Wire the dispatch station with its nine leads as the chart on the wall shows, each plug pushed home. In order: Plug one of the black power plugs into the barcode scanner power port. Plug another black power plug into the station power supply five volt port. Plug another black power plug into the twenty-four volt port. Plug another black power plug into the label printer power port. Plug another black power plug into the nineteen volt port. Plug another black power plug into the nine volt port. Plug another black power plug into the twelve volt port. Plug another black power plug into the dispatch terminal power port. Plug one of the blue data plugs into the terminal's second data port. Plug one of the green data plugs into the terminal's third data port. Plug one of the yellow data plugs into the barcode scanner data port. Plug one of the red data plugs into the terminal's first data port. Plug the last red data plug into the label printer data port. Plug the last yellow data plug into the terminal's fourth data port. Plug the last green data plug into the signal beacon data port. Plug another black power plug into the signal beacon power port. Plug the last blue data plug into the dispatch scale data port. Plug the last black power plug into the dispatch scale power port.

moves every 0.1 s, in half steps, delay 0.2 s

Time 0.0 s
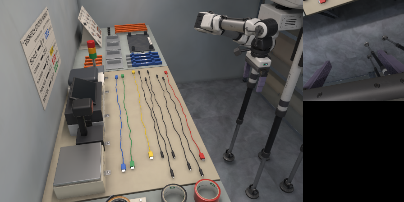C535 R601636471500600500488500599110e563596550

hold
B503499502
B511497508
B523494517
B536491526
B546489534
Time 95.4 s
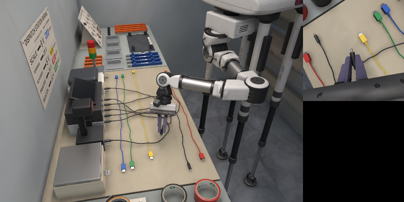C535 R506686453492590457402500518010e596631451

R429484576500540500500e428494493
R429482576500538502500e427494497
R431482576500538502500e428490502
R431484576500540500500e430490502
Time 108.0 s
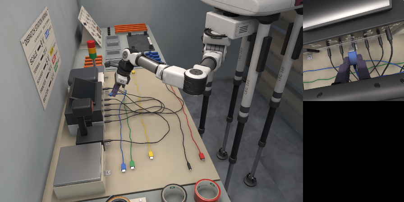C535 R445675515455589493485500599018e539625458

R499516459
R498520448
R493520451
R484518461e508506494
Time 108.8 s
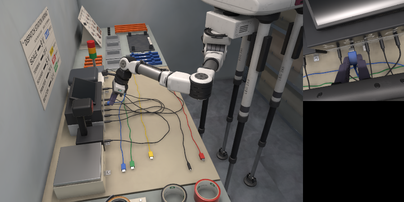C535 R443680503456589494485500599018e544628456

R478498497
R476498496
R472498496
R474498496
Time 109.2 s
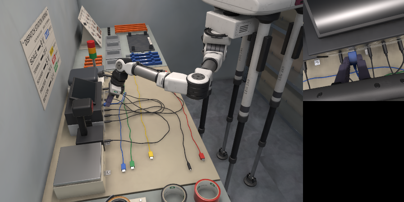C535 R439681502457590493485500599018e541629457

hold
hold
R494498501
R501500502
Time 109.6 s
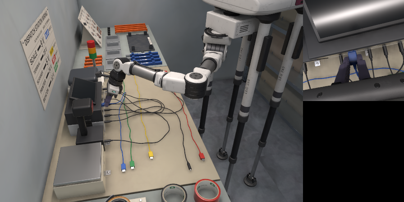C535 R437681501458591494485500599018e539629458

R503500503
R503498503
hold
R503498503500500500500
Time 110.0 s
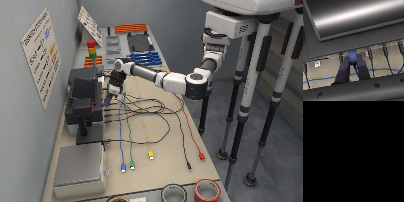C535 R437681501456589493485500599018e540629457

hold
hold
R500500500500500500500
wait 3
R502500500500500500512
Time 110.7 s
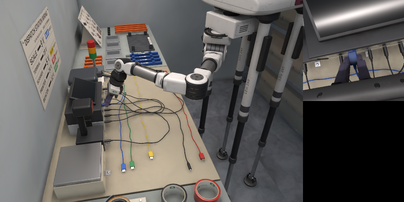C535 R437681501455589493485500599018e541630457

hold
hold
hold
hold
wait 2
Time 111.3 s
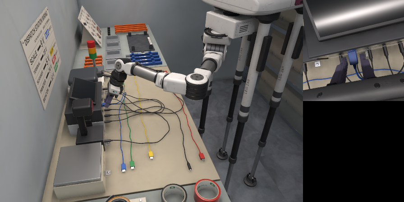C535 R438681501455589493485500599030e541630457

hold
R514470495500496500500
R527446488500490498500
R545450467500478500500e536472486
R553474449500468500500e549476483
R554494437500464500500e554488482
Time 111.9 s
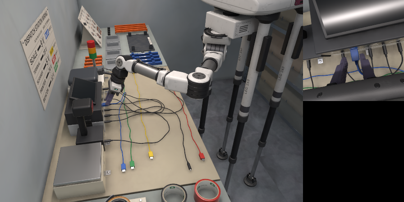C535 R440676500456589491481500598030e543627456

R550506436502462499500e549498485
R544510436502460499500e542500487
R540518435500460498500e533502491
R536520432498462500500e530506493
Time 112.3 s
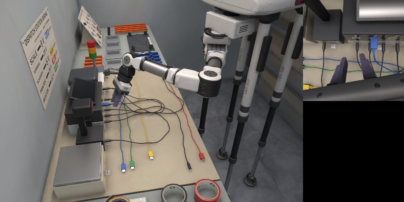C535 R451672488459589481458500591030e553624453

R534522434500462500500e530510493
R532524434500462500500e524508495
R530524433500462498500e519508496
R530526433500462498500e519510496
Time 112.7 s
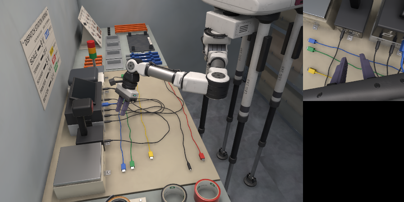C535 R459677475466590471434500576030e560626451

R530528435500462500500e519514496
R530526435500460500500e515512497
R530526435500460500500e511510498
R526526434500462500500e509510496
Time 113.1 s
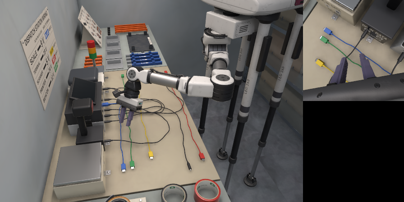C535 R465682461476590463416500555030e564628450

R524526434500462500500
R519528435500462500500
R517528434500462500500
R514530433500462500500e485514503
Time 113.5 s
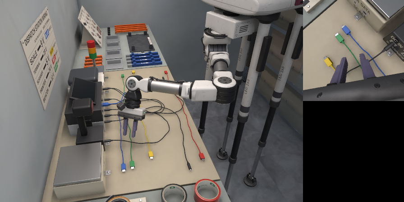C535 R471687447487590458404500529030e566630450

R509530434500462500500e485512503
R504526439500464500500e474510504
R500524447500470500500
R499512467500482500500
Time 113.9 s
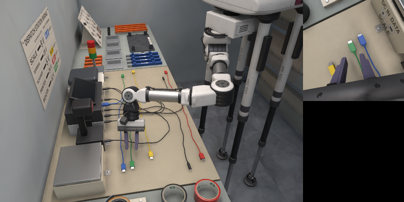C535 R473693433499590456400500502030e564634450

hold
hold
R500500502
R500504500
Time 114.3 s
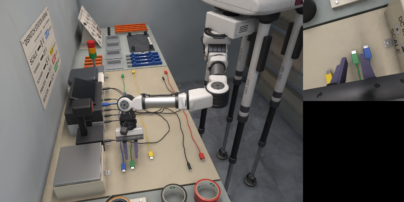C535 R474697426506590457401500487030e561636451

R498522501
R497538503500498500500
R497542505
R498534501
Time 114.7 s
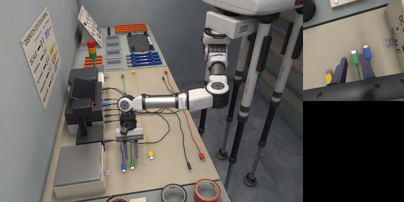C535 R474698426505590457401500487030e561637451

R500528500
R500524500
R500516500
hold
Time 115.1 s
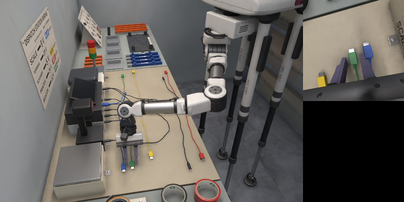C535 R473706427506590457401500487030e560641452

R500504500500500500470
hold
hold
hold
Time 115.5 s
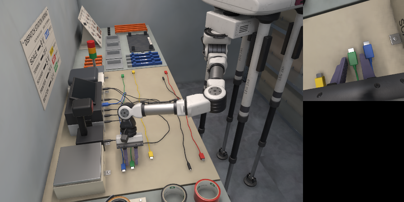C535 R473707427506590457401500486030e560642452

hold
hold
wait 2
R498472500e505480497
R498440501500502502500e503464495
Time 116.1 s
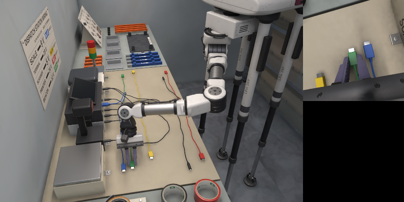C535 R473707427506590457401500486018e560642452

R495414511500508500500e510454494
R492408525500516500500e505450495
R485404538500526500500
R480406549500532500500
